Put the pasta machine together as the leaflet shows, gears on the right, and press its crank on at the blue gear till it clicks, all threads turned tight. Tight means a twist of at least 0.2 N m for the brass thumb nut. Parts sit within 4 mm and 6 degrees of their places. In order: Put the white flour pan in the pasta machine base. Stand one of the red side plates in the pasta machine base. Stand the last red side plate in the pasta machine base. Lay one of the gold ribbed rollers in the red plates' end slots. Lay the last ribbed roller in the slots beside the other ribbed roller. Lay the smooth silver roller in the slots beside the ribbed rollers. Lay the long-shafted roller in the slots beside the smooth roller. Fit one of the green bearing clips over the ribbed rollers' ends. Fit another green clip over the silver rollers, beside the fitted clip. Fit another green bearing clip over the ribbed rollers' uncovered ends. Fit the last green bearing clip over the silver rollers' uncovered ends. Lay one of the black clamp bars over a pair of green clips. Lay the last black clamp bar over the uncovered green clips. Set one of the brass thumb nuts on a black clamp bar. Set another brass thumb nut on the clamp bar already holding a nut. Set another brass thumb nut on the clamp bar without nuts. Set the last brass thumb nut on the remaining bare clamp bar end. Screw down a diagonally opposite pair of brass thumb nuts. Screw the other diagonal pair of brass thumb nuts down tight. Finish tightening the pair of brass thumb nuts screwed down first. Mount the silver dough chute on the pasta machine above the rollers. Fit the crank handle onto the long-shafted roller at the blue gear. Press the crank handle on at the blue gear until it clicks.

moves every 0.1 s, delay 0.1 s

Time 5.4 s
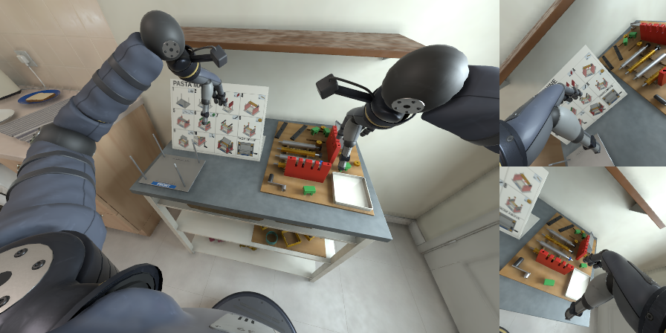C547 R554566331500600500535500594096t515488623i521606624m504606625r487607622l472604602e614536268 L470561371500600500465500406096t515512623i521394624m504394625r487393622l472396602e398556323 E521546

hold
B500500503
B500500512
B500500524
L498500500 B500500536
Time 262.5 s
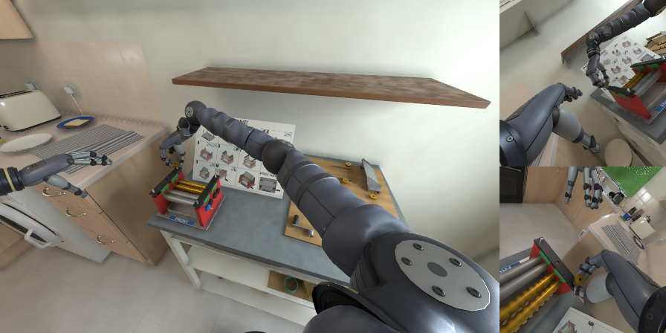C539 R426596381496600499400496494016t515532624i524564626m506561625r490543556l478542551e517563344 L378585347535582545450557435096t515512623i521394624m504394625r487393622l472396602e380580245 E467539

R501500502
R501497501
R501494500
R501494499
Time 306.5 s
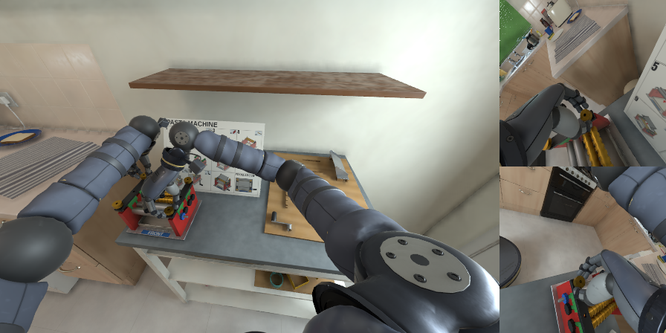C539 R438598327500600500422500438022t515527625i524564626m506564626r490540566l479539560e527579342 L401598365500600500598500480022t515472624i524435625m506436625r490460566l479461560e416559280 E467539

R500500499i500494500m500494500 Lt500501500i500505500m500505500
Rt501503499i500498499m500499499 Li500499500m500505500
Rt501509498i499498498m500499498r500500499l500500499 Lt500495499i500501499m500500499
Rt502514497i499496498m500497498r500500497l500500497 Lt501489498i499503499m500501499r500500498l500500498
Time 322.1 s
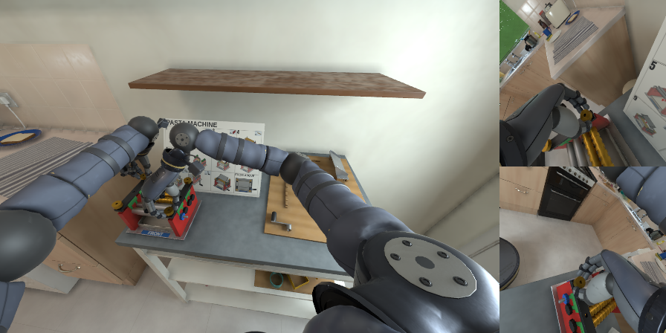C539 R438598327499600500421499438021t516527625i524563625m506563626r490540566l479539560e530574344 L401598365500600500598500480021t515473625i524437626m506437626r490460566l479461560e414554279 E467539

Ri500495500 L500500499500500500500t501489498i499503499m500504498r500500497l500500498
Rt500504499i499500500m500498499 L501500499t501486496i499505498m500505497l501500497
Rt500509498i499499499m500495499r500500499l500500499 Lt501488497m499505498r500500497
Rt500511497i499497498m499494498r500500497l501500497 Lt501488497i499507498m499506498r500500497l501500497
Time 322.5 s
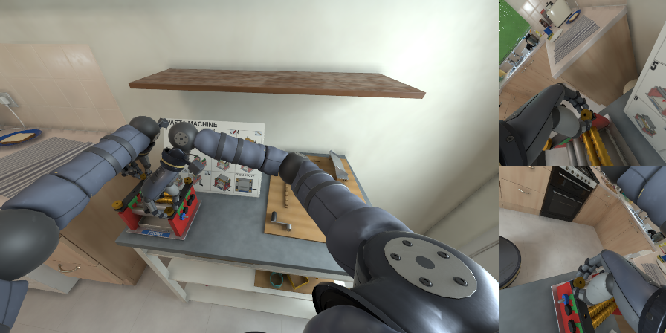C539 R438598327500600500422500438020t516527625i524561626m506563625r490540566l479539560e529574344 L401598365500600500598500480018t515470624i524437625m507438625r490460564l479461557e415554279 E467539

R500500500t500510498 Lr500500497
Ri499496499r500500497l501501497 Lr500500497l500500498
R500501501r500500497 Lr500500497l500500498
Rl500500498
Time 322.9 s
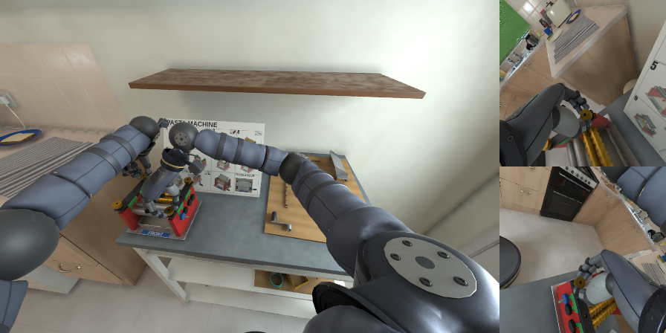C539 R438598327500600500422500438018t515528625i523560625m506562625r490540562l479540556e530574344 L401598365500600500598500480018t515470624i524437625m506439625r491460560l479461555e415554279 E467539

Rt500510498r500500497l500500498 Lt500488497i499507498r500499497l500499498
Rt500511497i500495498m500494498l500500498
Rt500512497r500501497l500501498
R500501500500503500500m500493498l500501498 L499500500500503500500m500504499r499499499l500499499
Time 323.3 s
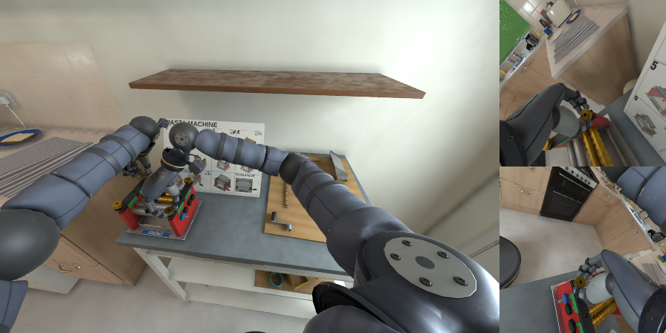C539 R438598327500600500422500438018t516529625i524560625m506562625r490540559l479540553e530574344 L401598365500600500598500480017t515470624i524437625m506439625r491459557l479460552e415554279 E467539

R500500500500513500500i499494499r500501498 L499500500500513500500
R500501500500525500500m500493497l500501499 L499500499500525500500
R500501500500538500500 L499500499500538500500r500498499l500499499
R500501500500547499500t501512497r499501499l500501499e511506499 L500500500500547500500e456504472
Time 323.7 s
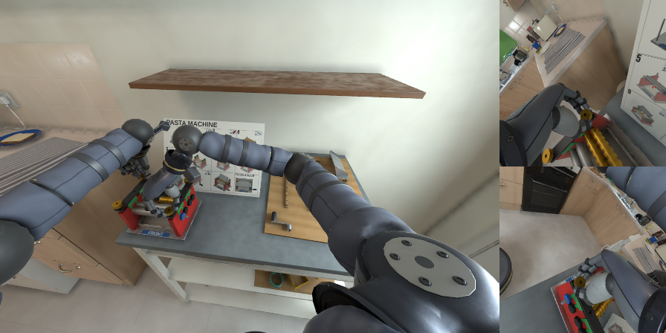C539 R438598327500600500408500461018t515529625i524560625m506562626r490541557l478541552e533574345 L401598365500600500589500455017t515470624i524437625m506439625r490458556l478459551e407555276 E467539

R500501500500551500500 L500500499500551499500
R500501500500551500500 L500500499500551499500
R500501500500549500500 L500500500501549499500e480505483
R500501500500546500500 L500500500501546499500
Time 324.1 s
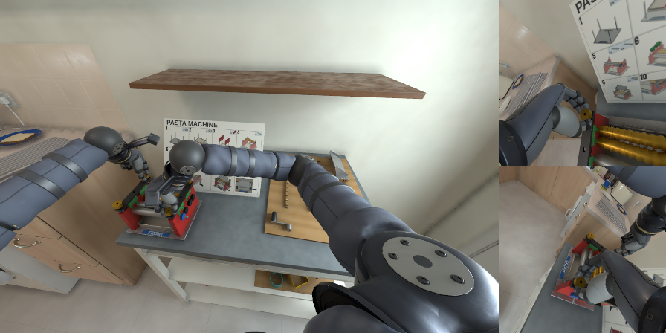C539 R438598327500600499406500534017t514529624i524560626m506562625r490542556l478542551e535576344 L402598365500600499535499406017t515469624i524437626m506438625r490457556l478458551e392558265 E467539

R501500499501539500500t501507499i499497499m500496499e473495497 L500500499501540500500t500494499i499505499m500503499
R500500499501529499500t500501500i500499500m500499500 L500500500501529500500t500499500i500501500m500501500
R500500499500515499500t500499500i500501500m500501500 L500500500500515499500t500502500i500499500m500499500
R501501499500497499500t501498500i500503500m500503500 L501500499500498499500t500502500i500497500m500497500
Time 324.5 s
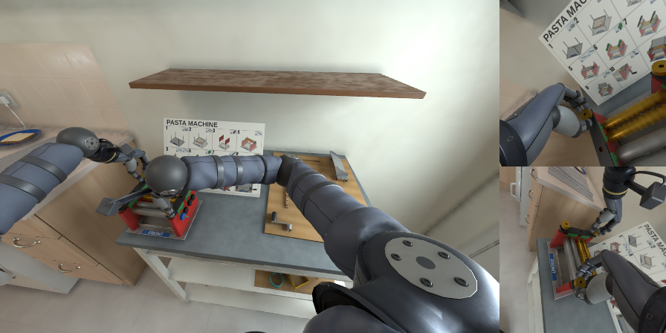C539 R438598327499600500435500576019t514528625i525560626m506563626r490542556l478542551e525575343 L401598365500600500485500401019t516470625i525436626m506438626r490457556l478458551e390559263 E467539

R501501500500480499500t501497500i500504500m500503500 L501500499500481500500t500504500i500496500m500496500
R501500500500466500500t500496500i500508500m500504500r500499502l500499501 L501500500500466500500i500496500m500496500e500504499
R501499500500458500500t500499500i500506500r500499504l500498504 L501499500500457500500
R501500500500452500500i499503500l501497504 L501500501500453500500i499500500m500498500r500502504l500502504
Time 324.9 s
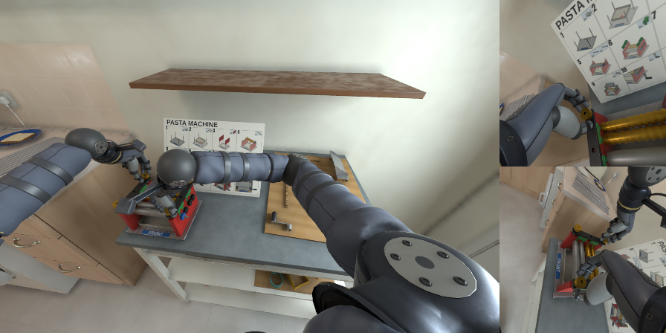C539 R438598327501600500413500548028t514524625i524567626m507568626r490541557l478541552e529575344 L401598365501600500519500402027t516474625i525431626m505433626r490457556l478458551e390560262 E467539

R500500501499449501500r500499506l501499505e518495503 L500499501500450501500t499501500l500501503
R500499501499449501500 L500500501500449501500m501499500r500502506l501502505
R500498501500451501500t501504500i500497500m500497500r500500505l501500504 L500499501499450501500t499497500i500504500m501503500r500501507l501502506
R499499500499457501500t501507500i500494500m500493500e487497499 L501499500499457501500t500494500i500507500m501506500r500501506l501501505e541488528
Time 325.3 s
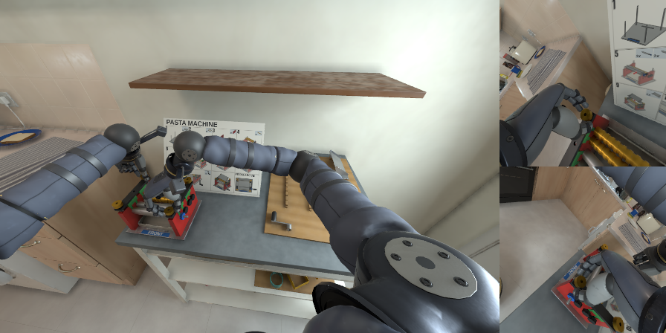C539 R438598327501600500403501476029t514525625i524568626m506569626r490540564l478540557e536573345 L401598365501600501581500441028t515475625i524432626m506431626r490459561l478460556e398558270 E467539

R499499500499466501500i500494500 L501500499499466501500t500494500i500507500m500506500
R499499499500479501500t500501499i500494499m500493499 L500499499500479500500t500499499i500507499m500506499
Rt500504499i500498499m500498499 L500499499500492500500t501496499i499503499m500502499
R500500499500498500500t500510498i499497499m500497498r500500499l500500499 Lt501492498i499504498m500504498r500500499l500500499
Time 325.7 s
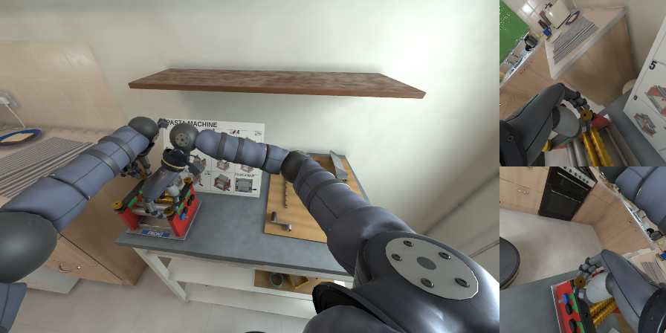C539 R438598327500600500421500438020t516527625i524563626m506562626r490541566l479539559e530573344 L401598365500600500598500479020t514473625i525438626m507437626r490460566l479461559e413555279 E467539

Rt500515497i499496499m500496498r500500497l500500497 Lt502487497i499505498m499505498r500500497l500500497
R500499500t500516496i499495499m500495498 Lt502485496i499507498m499506498
Rt500514496i499494498r500500497l501500497 Lr500500497l501500497
Ri499493498r500500497 Lt501488497r500500497
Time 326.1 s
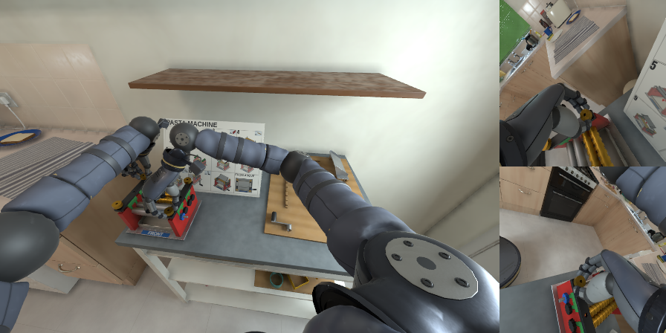C539 R438598327500600500422500438018t516530625i524563626m507562626r490540563l479539557e530573344 L401598365500600500598500479018t515470624i525438626m506438626r490460563l479461557e414555279 E467539

Rl501501498 Lt501491498i498506498m500504498r500500497l501499498
R500499499500504500500i499494498r500500497l500500498 L499499500500503500500r500500497l500500498
R500499499500514500500 L500499500500513500500r500500497l500500498e482497491
R500499499500526500500t500512497i499495499r500501497l500500498 L500499499500526500500l500499498
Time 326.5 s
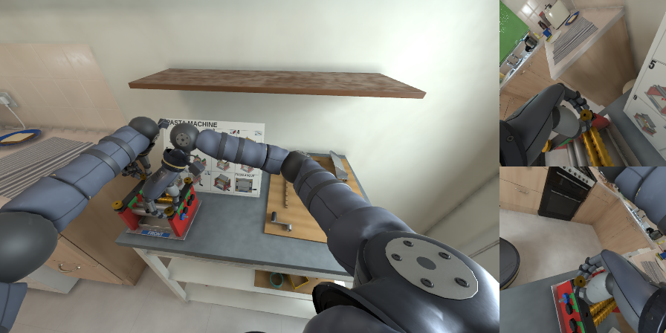C539 R438598327500600500416500445018t515530625i524563625m507563626r490540560l479539554e532573345 L401598365500600500596500471018t515471625i524438626m506438625r490460559l479460553e411554277 E467539

R499499499500538499500l500501498 L500500499500538500500
R499500499500546499500t502512497r500501498e509505499 L500500499500546499500t500488497r500499499l500499499
R500500499501549500500i499494498r500501498l500501499 L500499499500550499500t500487496i499507498m500504498l500499499
R500500499500551500500t503514496l500501499 L500500499500551499500i499508498m500505498r499499499
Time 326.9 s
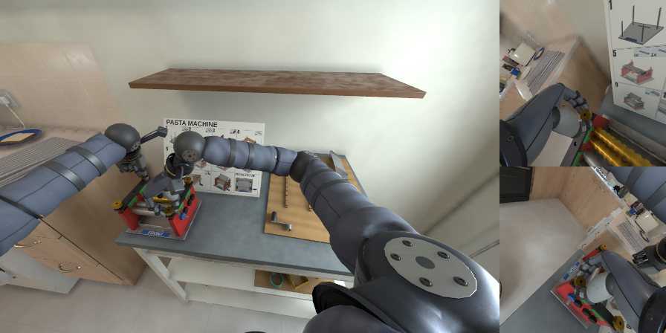C539 R438598327501600500400501497018t514529625i524562626m507563626r490541557l478540552e536573345 L401598365500600499567500425018t515470625i524437626m506438625r490459558l479459552e398556270 E467539

R500500499500549500500r500501499l500501499 L500500499501548499500t499488497r499499499l500499499e480504483
R500499499500545500500r500501499 L500499499501545499500
R500499499501539500500t502507498i499497499m500496499e472496497 L500499500501539500500t500494499i499505499m500503499
R499499499501529500500t500501500i500499500m500499500r500499500 L500499500501529500500t501500500i500501500m500501500l500501500
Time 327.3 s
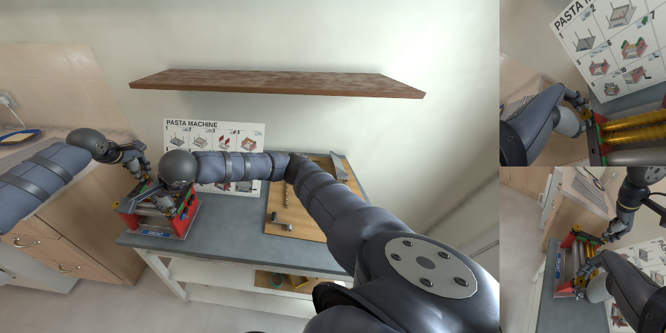C539 R438598327499600500426500567019t514529625i524563625m507563626r490543556l478542551e527573344 L401598365500600500497500400018t515470625i524437626m506437625r490459557l478458551e390559262 E467539

R500499499500515499500t500499500i500501500m500501500 L500499499500515499500t501501500i500498500m500499500r500501501
R500500499500498499500t500498500i500503500m500503500 L500500499500498499500t500502500i500497500m500497500
R500500499500481499500t501497500i500504500m500504500 L501500500500481500500t500503499i500497499m500496499
R501500500500466499500t501496500i500505500m500505500r500500502l500499501 L501500500500466500500t500503500i500497500e501504501
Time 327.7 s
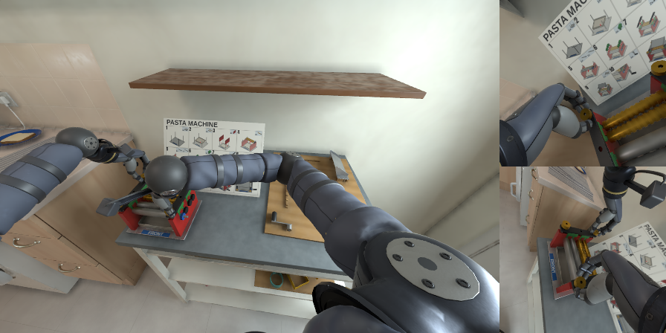C539 R438598327499600500429500571024t513527625i524565626m507565626r490541556l478542551e525573344 L401598365500600500491500400023t515472625i525434626m506434626r490460557l478459551e390560263 E467539

R501500500500457500500t501498499i500503500m500503499r500501504l501497503 L501500500500457500500t500502500m500498500
R501501501500452500500r500499504l501498505 L501500500500453500500i499497500r500500501l501500501
R501501501499450500500t501501500e518494503 L500499501500450501500i499499500r500500504l501501503
R500500500499450500500r500498504l500500502 L500500501499449501500i499500499r500501504
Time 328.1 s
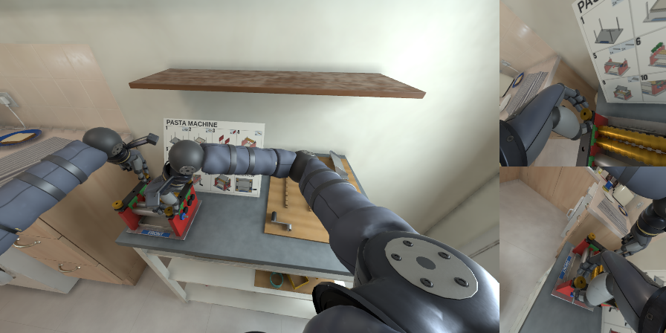C539 R438598327501600501401501514029t514524624i524568626m507569625r490541560l479539555e535573345 L401598365501600500553500415028t515474624i524431626m506432625r490460558l478459552e392560265 E467539

R500499501499451501500t501502500i500498500m499498500r500500506l500500504 L500500500499450501500t500498500i500504499m501501500r500500507l500502507
R500500500499457501500t500506500i500494500m499495500 L500500500499457501500t500495500i500506500m501505500e542487526
R500500500499466500500m500495500 L500500499500466501500t500495500
R500499499500479500500t500502500i500494500m500495500 L500498499500479501500t499500500i500505500m500505500
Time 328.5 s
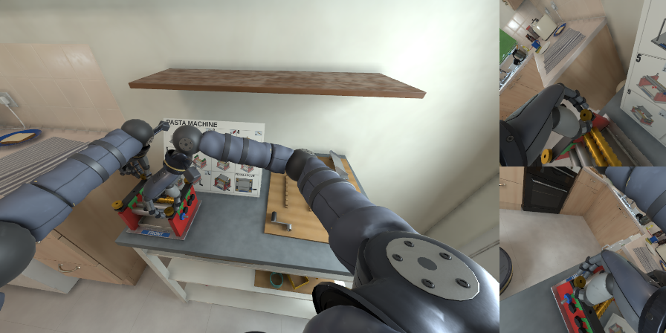C539 R438598327500600500414500449023t515527625i524564626m506565625r490540566l479539559e534572345 L401598365500600500594500467023t515473625i524435626m507435625r490460566l478461559e407556276 E467539

R499500499500491501500t500500499i500494500m500495500 L500499499499491500500i500506500m500505500
R499500500500498500500t500503499i499498499m500499500 Lt501495499i500502499m500501499
R500500500t500509498i499498499m500500499r500500499 L500500499500500500500t501489497i499503498m500502498r500500498l501499499
Rt500514497i499496498m500498498r500500497l501500498 Lt502485496i499504498m499503498r500500497l501499497
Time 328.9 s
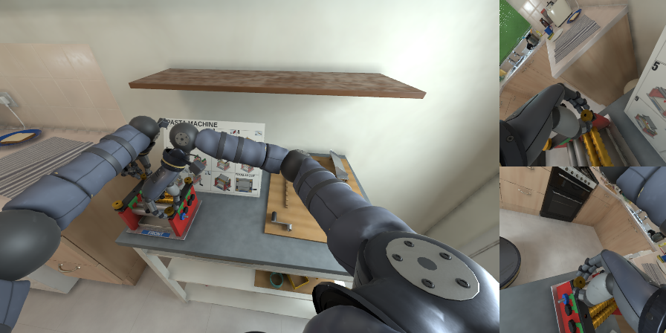C539 R438598327500600500422500438020t515527625i524562626m506562625r490541566l479539559e530572345 L401598365500600500598500480020t515472625i524437625m507437625r490460566l478461559e415554279 E467539

Rt501515496i499494498m500496498 Li499506498m499505498r500500497
Rr500500497l501500497 Lt501488497r500500497l501500497
Rt501510498m500497499r500500497 Lr500500497
R499499499500503500500t501509498i499495498l500500498 L499499500500504500500r500500497l500500498
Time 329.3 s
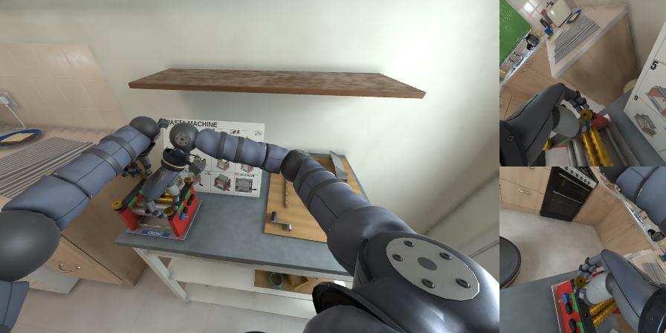C539 R438598327500600500422500438018t515529624i524562626m506562625r491541563l479539556e530572345 L401598365500600500598500480019t515471624i524437625m506437625r490460562l479461556e414554279 E467539

R499500499500514500500r499500497l500500498 L499499500500514500500r500500497l500500498
R500500500501526500500m500498499l500501498 L499499499500526500500e467499484
R500500499501538500500i499495499r500500497l500501498 L499500499500538500500r500499497l500499498
R499500499500546500500 L499500499500546499500
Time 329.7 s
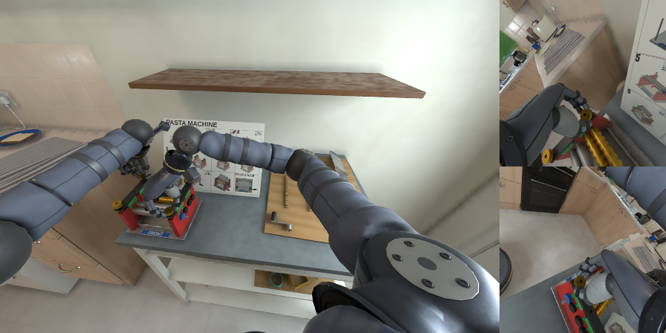C539 R438598327500600500408500462019t514529624i524562625m506563625r490540560l479540554e534572345 L401598365500600500589500454018t515471624i524438625m506438625r490460559l479460553e407555276 E467539

R499500500499549500500t502510498m500496499r500501498l500501498e503500500 L500500499500549499500
R499500500500549500500t503512497i499494498 L500500500500550499500t499488497r500499499l500499499
R499500500500547500500t503513497m499495498 L500500500500548499500e481504483
R500500499500545500500r500501499l500501499 L500500499501546499500
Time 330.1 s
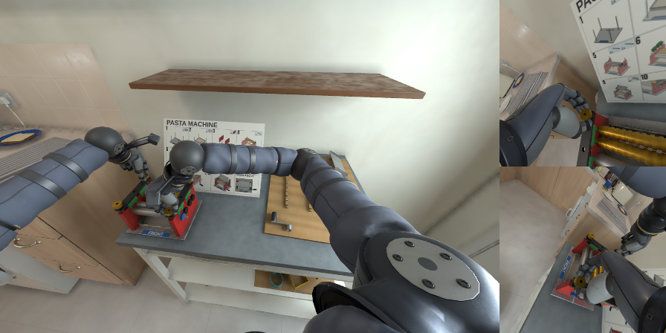C539 R438599327500600500405500532019t514529624i524562625m507563625r490541557l478541552e536571346 L401598365500600499536499407018t516470624i524437625m506437625r490459557l478459552e392558265 E467539

R500499500500540500500t502508498i499496499m500497499 L500499499501541500500t500493498i499504499m500503499
R499499500500531500500t500501500i500499500m501500500r500500501l500499500 L500499500501530499500t500499500i500501500m500501500
R499499499500517499500t500499500i500501500m501501500r500499501l500499501 L501500500501517499500t500502500i500499500m500499500
R500500499501499499500t500498500i500503500m500503500 L501500500501500500500t500503500i500498500m500498500
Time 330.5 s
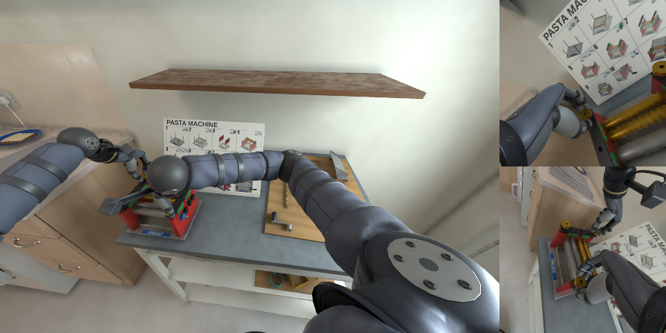C539 R438598327499600500435500576021t514527625i524562626m507564625r490541557l478541552e524572344 L401598365500600500484500401021t516472625i524436626m506436625r490458557l478459551e390560263 E467539

R500500500501482499500t501497500i500504500m500504500 L500500499500483500500t500503500i500497500m500497500
R501500500500467499500t501497500i500504500 L500500499499467500500e500503499
R501500500499458500500 L501499500500458500500
R501501500499454500500t500500499i500502500m500501500r500500502l501500502 L502500501500454500500
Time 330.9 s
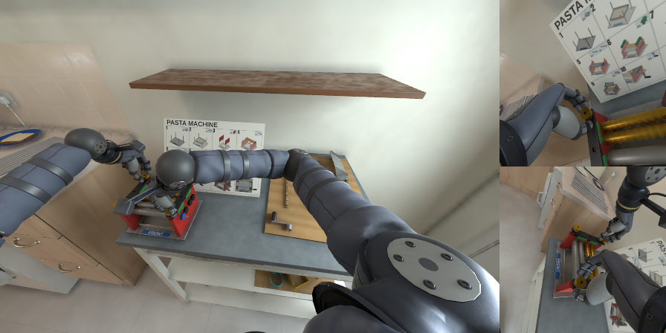C539 R438598327500600500413500550028t514524625i524567625m507567625r490541558l478541552e530571345 L401598365500600500518499402026t516474625i525432626m506434625r490458557l478459551e390560263 E467539

R501500500499452500500t500501500l501498503e518492503 L501499501500452501500
R500500500499451500500r500499505l501499505 L500500501500451501500i500499500m500499500r500502503l500500502
R500500501500451501500 L500500500500450500500i499499500r500501506l500500503
R500500500499455501500t500506500i500495500m500495500r500500505l500500504 L501500500499455500500t499494500i499506500m501505500r500501509l501502508e542490526
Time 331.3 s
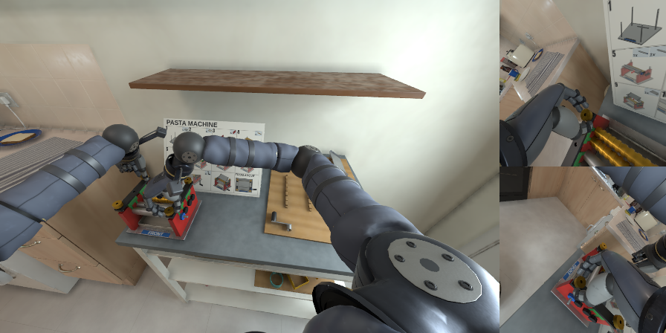C539 R438598327501600501402501480029t515525625i524568625m507568625r490540562l479539556e537569346 L401598365501600501578500438027t516474625i524432626m506433625r490460558l478459553e398558269 E467539

R500499500499464501500 L501499500499464501500e541484524
R500499500499476501500t500506500i500494500m500495500 L500499499499476501500t500494500i500507500m500505500
R499500499500489500500t500501500i500494500m500495500 Lt501500500i500502500m500505500
R499500499t500500499i500496500m499500500 L500500499500498500500t502495499i500503499m500502499
